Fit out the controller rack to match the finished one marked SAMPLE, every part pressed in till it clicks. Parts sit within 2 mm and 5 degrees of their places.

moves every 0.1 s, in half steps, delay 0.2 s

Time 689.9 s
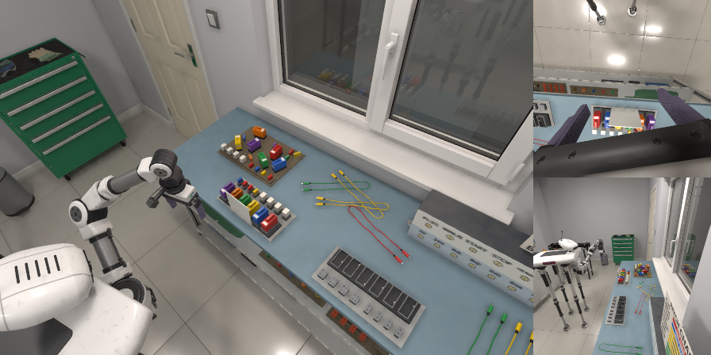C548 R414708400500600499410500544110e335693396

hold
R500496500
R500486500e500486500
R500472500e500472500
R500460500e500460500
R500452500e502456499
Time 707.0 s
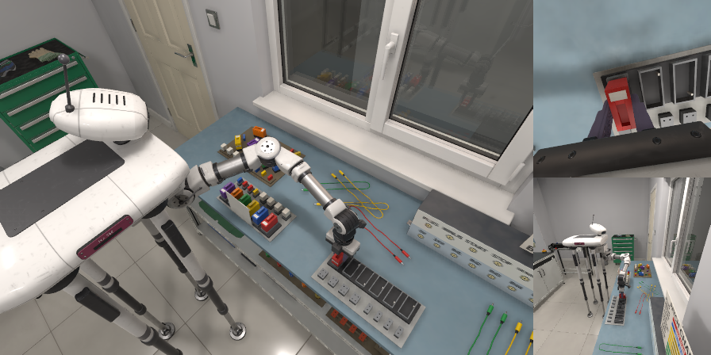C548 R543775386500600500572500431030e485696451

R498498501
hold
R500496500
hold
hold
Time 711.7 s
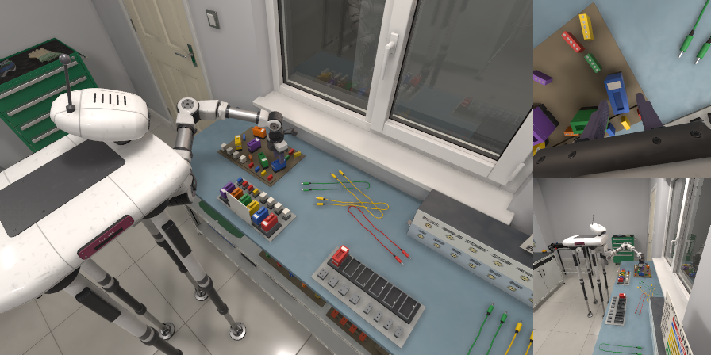C548 R489767512499600499548500412045e401688513

hold
hold
R500502500
R498506501500498500500
R498512501
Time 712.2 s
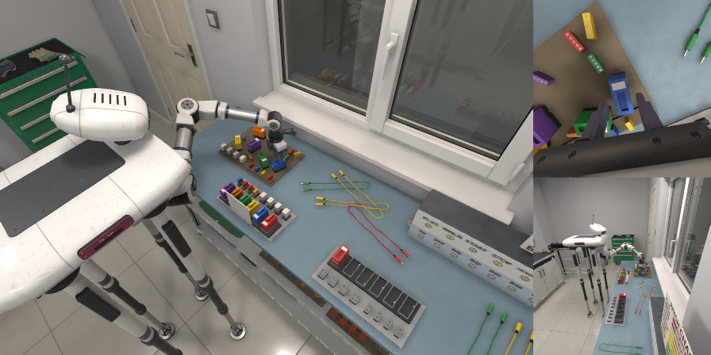C548 R488768513499600500548500412045e401688513

R500516503e503512503
R501526502e504518505
R500532500e504520505
R502532499e505518503
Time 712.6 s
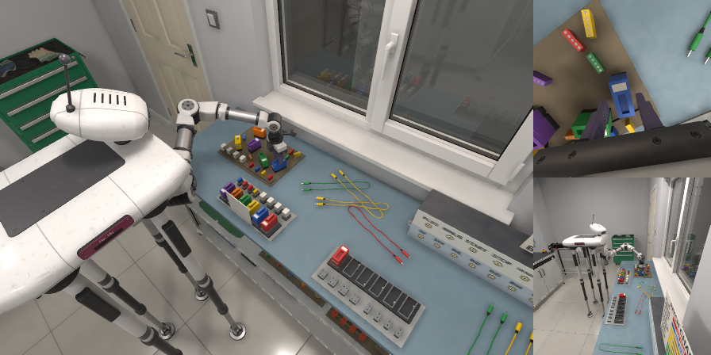C548 R488771513499600500549500413045e401690514

R500524500e504512502
R500514500e501508502
R500506500
R500502500
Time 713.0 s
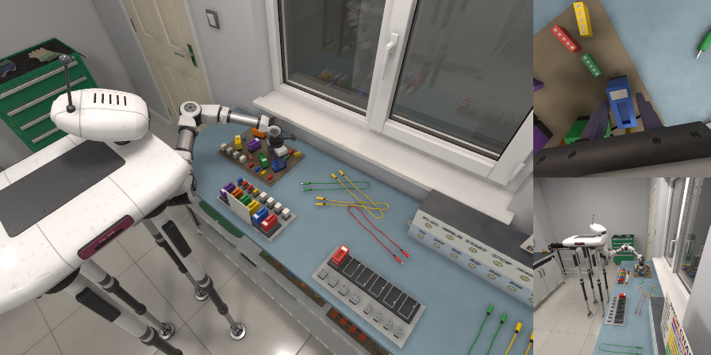C548 R488777513499600500549500413045e401693514

hold
hold
R500500500501500502460
R500500500501500502460
R500500500500500500460
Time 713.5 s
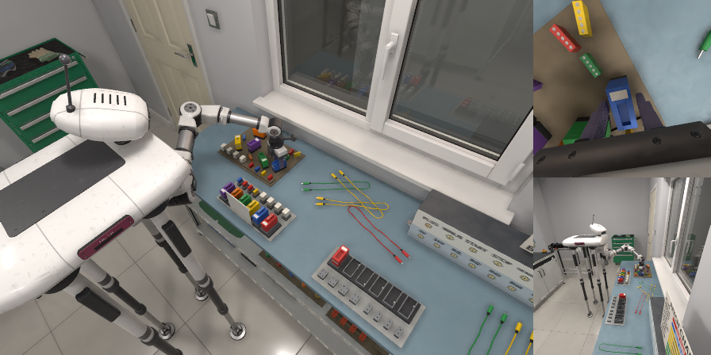C548 R488777513499600500549500413045e402693514

hold
R500500500500500500460
hold
hold
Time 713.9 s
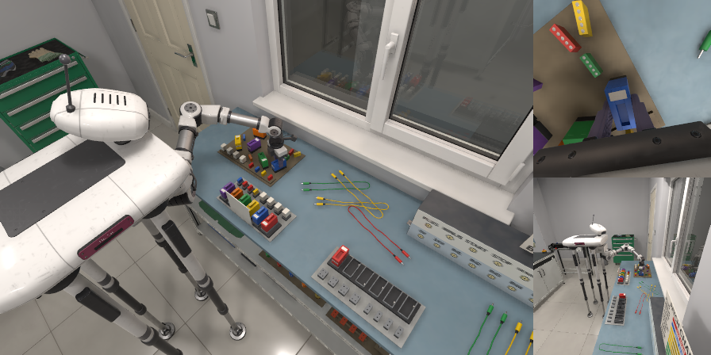C548 R488777513499600500549500413030e402693514

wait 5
R500494500
R500486497
R504464489
R511444476500498500500
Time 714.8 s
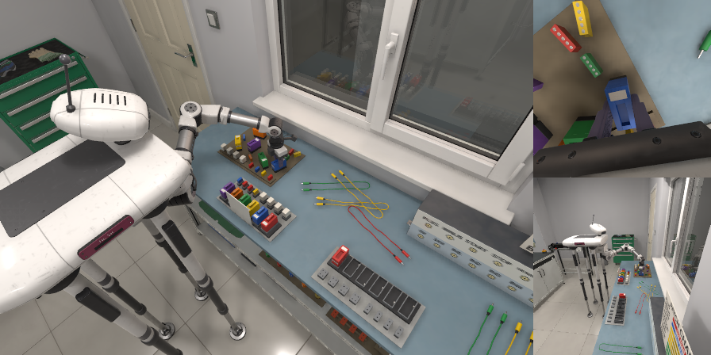C548 R488776513499600500549501413030e402692514

R522424454500496500500
R533416429500496500500
R542416406500494500500
R549426390500494500500e558484489
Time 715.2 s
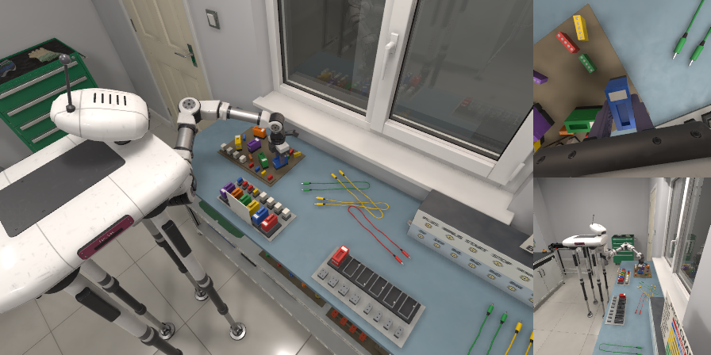C548 R492761504499600500551501414030e405684512

R555446380500494500500e574500489
R556468376498492501500
R558486375500492500500
R558494375500492500500e597510473
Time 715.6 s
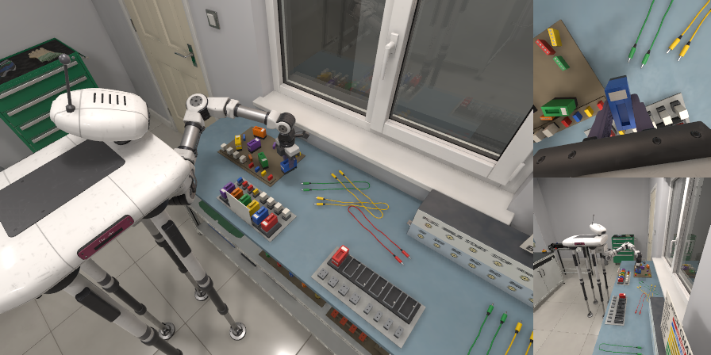C548 R504750481499600500555501417030e419681509

R556498376499492498500e600528470
R558500378499492498500e598520461
R556500376499492498500e601504446
R558500375500492500500
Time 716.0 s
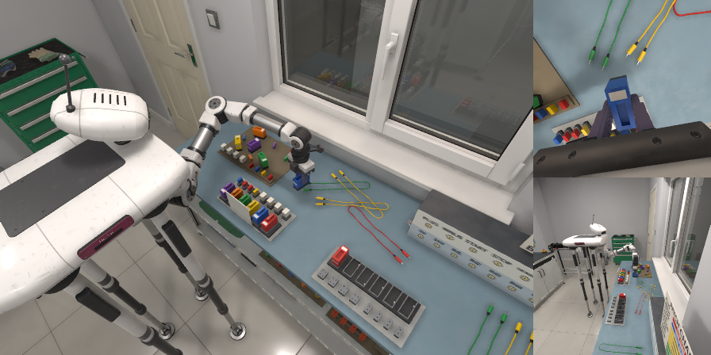C548 R516749455499600501560501420030e439684502

R558500375500492500500
R558500375499492498500
R556500376499494498500
R556498376499494498500
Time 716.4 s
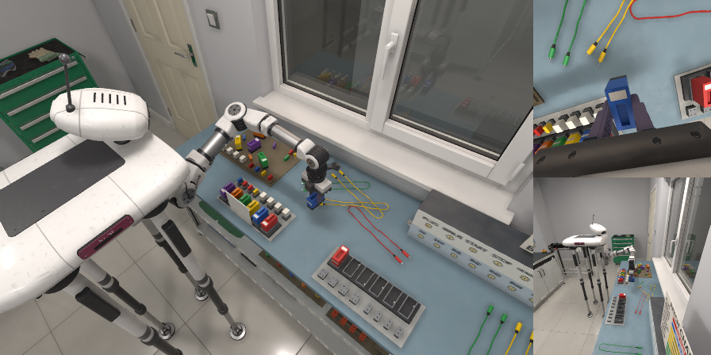C548 R528749429499600501564501424030e460683487

R558498375500492500500
R559500377500492500500
R558502378499492498500
R554508383499492498500
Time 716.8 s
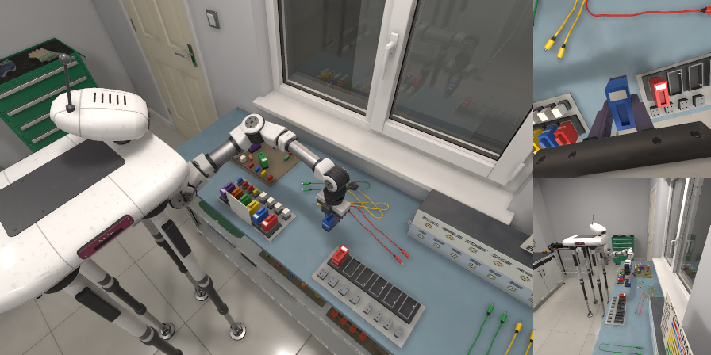C548 R540749404498600501568502427030e476685466

R550524397499494498500
R543544413500496497500
R532562441500496497500
R519572464
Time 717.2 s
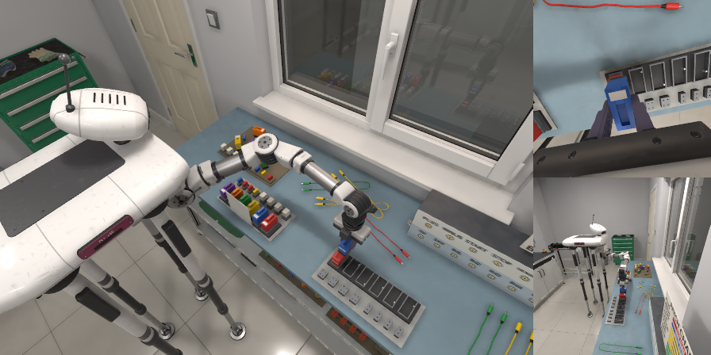C548 R550754382498600500572502430030e486691444

R510564484
R505548493
R502526499
R501512502
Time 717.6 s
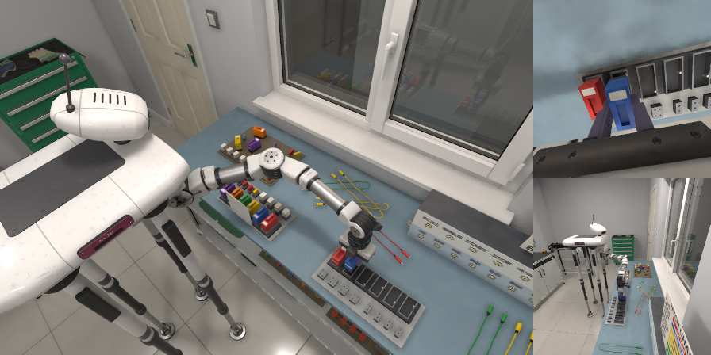C548 R553767376499600501572501431030e488698438

hold
hold
R500500500
hold
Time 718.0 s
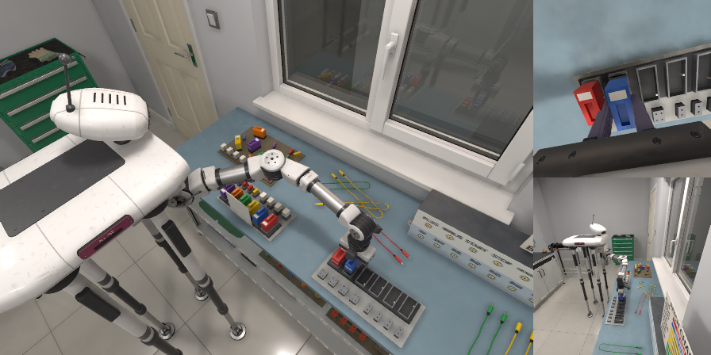C548 R553769377499600501572501431030e488699438

hold
R500502500500498500500
R499506498
R497508500
R500510500
R501510502
R500512500
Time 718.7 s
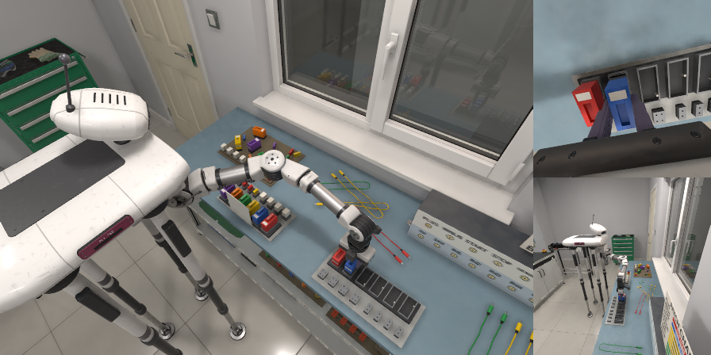C548 R553770377499600501573501432030e488700438

R500516500
R499520498
R499524498498500501500
R499526498
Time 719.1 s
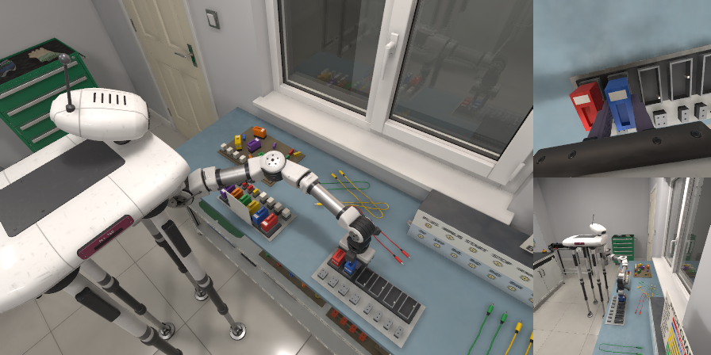C548 R553772377499600501573501432030e488701438

R499528498
R499528498
R499522498
R499520498
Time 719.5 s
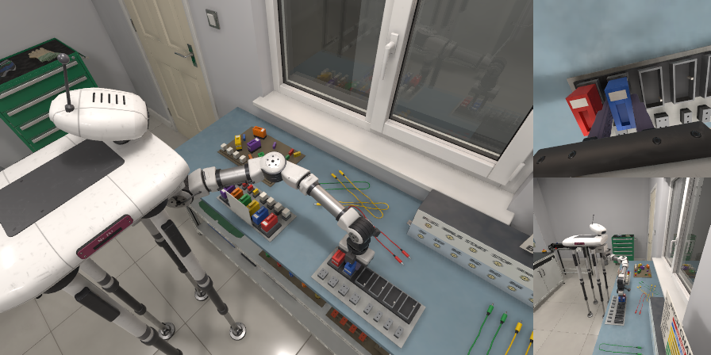C548 R553774377499600501573501432030e489702438

R499512498
R499502498
R499498498
hold
hold
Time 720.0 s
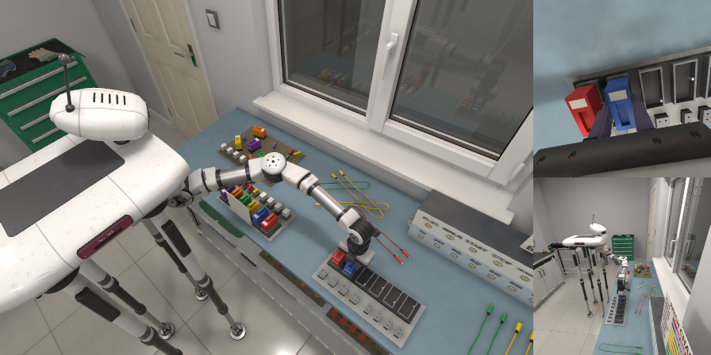C548 R553775377499600501573501432030e489702438

hold
hold
R499498498500500500515
hold
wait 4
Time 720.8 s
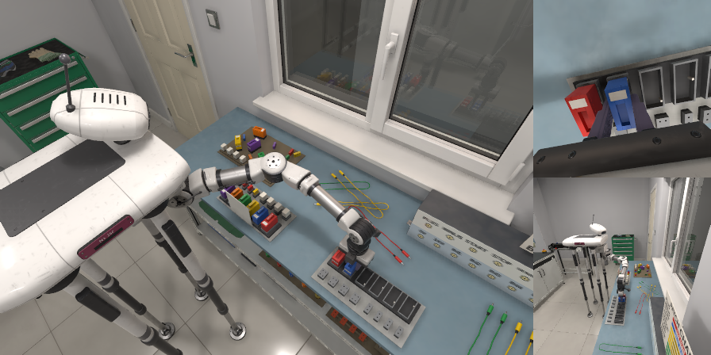C548 R553774376499600501573501432039e489702437

hold
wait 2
R500494500
R500486500
R498466501
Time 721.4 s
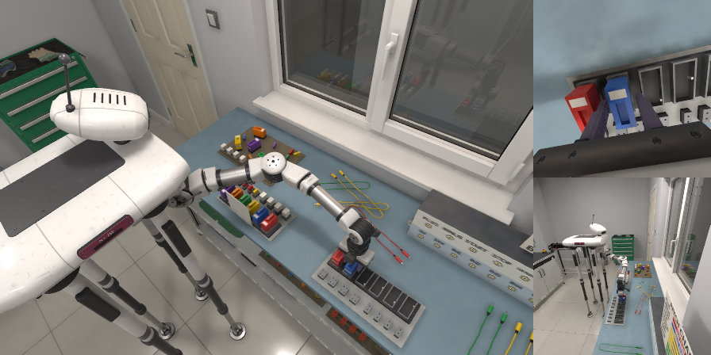C548 R553774376499600501573501432045e489702438

R498448504
R495436509
R488440520498498501500
R476456543500494500500
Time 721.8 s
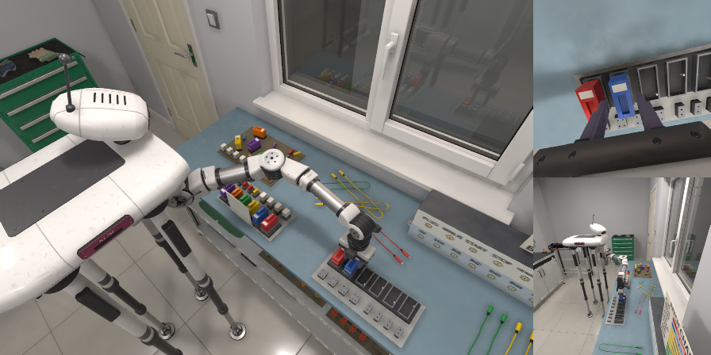C548 R552764377499600501573501432045e488697439

R463474569500492500500
R451488589500490500500
R443496604498488501500
R436500614500486503500
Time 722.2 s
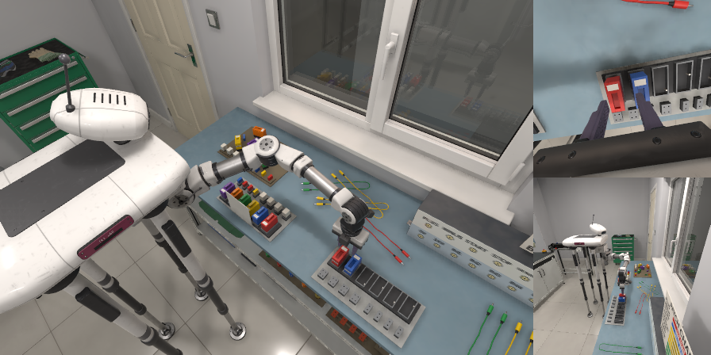C548 R545758390500600500577501436045e483690454

R433502620501486502500
R433502620500486500500e427484606
R433502620500486500500e419490603
R434500621501486502500
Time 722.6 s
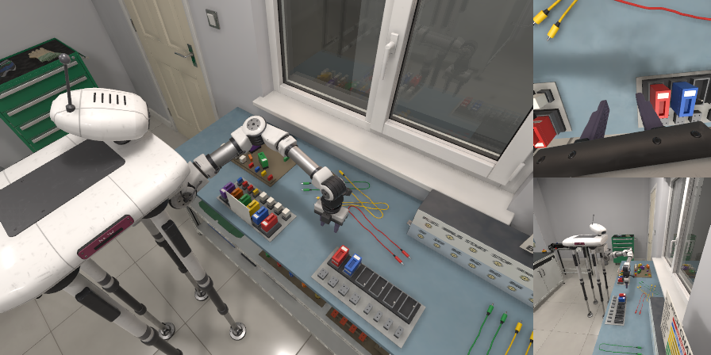C548 R532758413500600500583500444045e469686477

R434500621501486502500
R434500621500486503500
R434502621498486501500
R434500621500486500500
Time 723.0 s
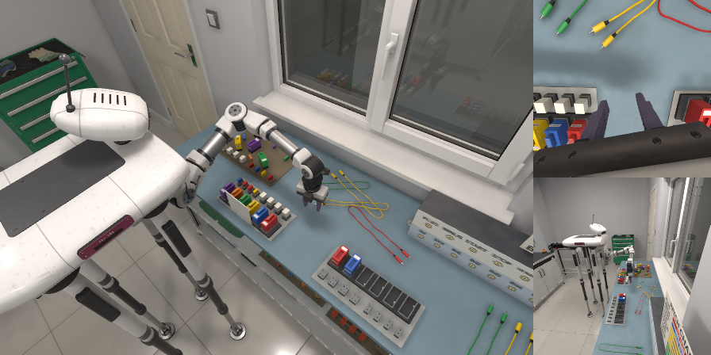C548 R518758438500600500588500452045e450683495

R433500620501486502500
R434500618501486502500
R434500618501486502500
R435500620500486500500
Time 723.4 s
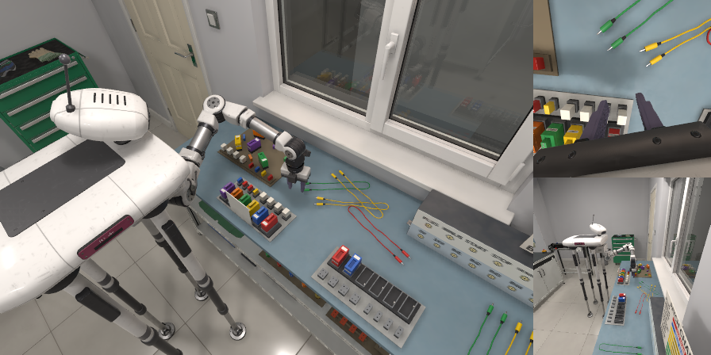C548 R504758463500600500592500461045e427681507

R434500618500486500500
R435500620501486502500
R435500620501486502500e407512509
R434500621500486500500e410512504
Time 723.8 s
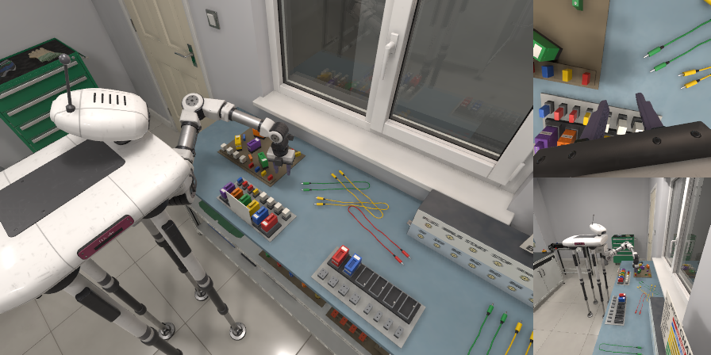C548 R490758487500600500596500471045e405681511

R433502620500486500500e416510499
R433500620501484502500e428504494
R434500618501486502500e435510494
R435500620502486499500
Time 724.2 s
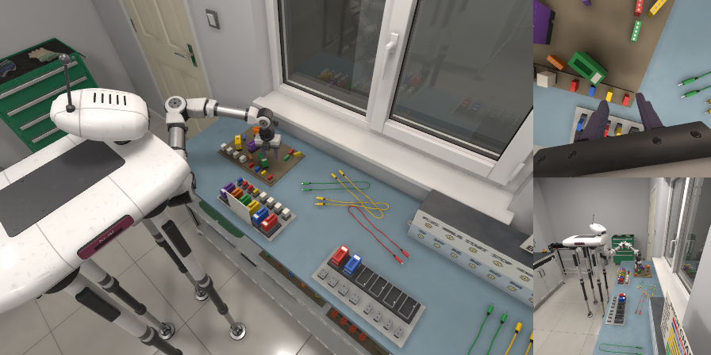C548 R476758512499600499598500481045e387684511

R435500620502486499500
R435498620501486502500
R435500620501486502500
R435500620502486499500
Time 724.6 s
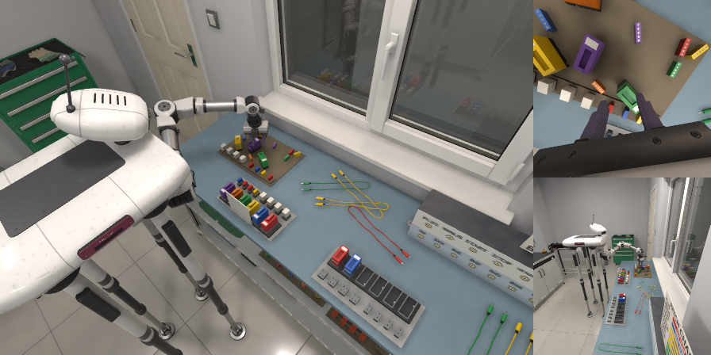C548 R462758537500600500600500491045e377686510

R434500618502486499500
R437502613501486502500
R444506602501488502500
R458522581503490500500
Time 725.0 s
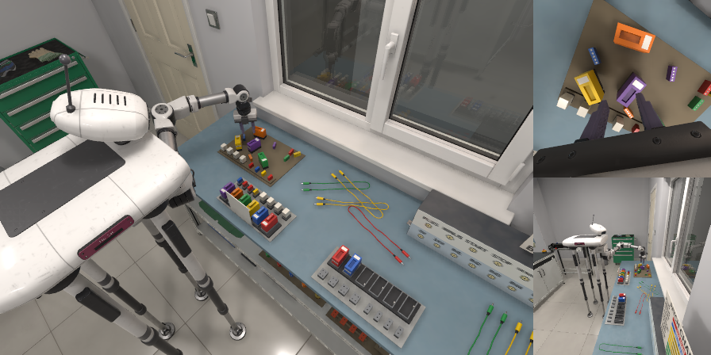C548 R448758561500600499600500501045e374690510

R468540559503492500500
R482560535
R492570519
R499562508
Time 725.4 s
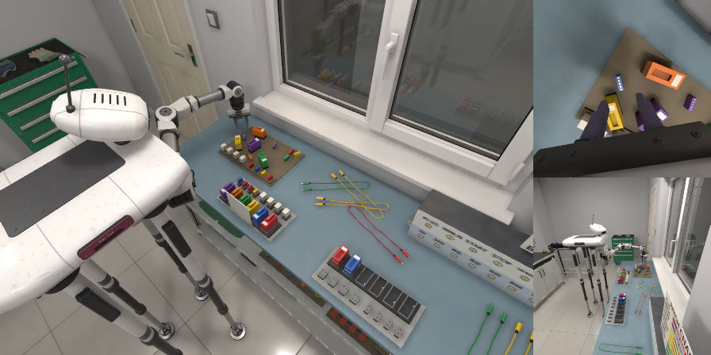C548 R441765574500600500600500506045e376696512

R500544503
R500526500
R500512500
R500504500
